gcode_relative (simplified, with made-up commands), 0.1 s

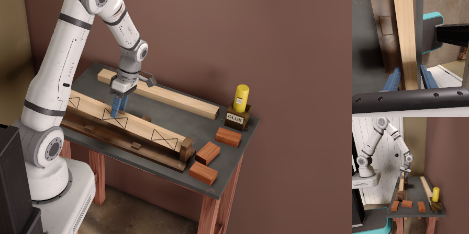R 429 -90 108, -33 13 -94, -93 11 34, 44. Camera -791 -527 1259, 73 14 -67, 25 -96 7

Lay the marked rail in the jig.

G91 G1 X-0.1 Y-0.3 Z-0.6 A0.0 B0.0 C0.0 S20.5
